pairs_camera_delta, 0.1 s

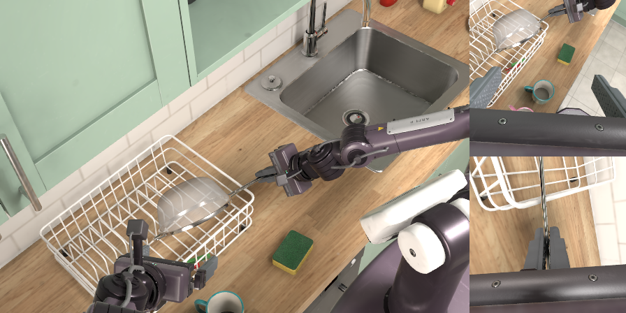R 66 47 1467, -64 18 75, -42 -90 -14, 5. L -94 167 1004, 29 -14 95, 96 11 -27, 110. Camera 1301, -5 -64 -76

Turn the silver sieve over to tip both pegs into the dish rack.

R: position x=-28 y=-25 z=+13 rotation rx=+10.7 ry=-6.7 rz=+1.0 grip=-5 | L: position x=+0 y=+0 z=+0 rotation rx=+0.1 ry=+0.0 rz=+0.0
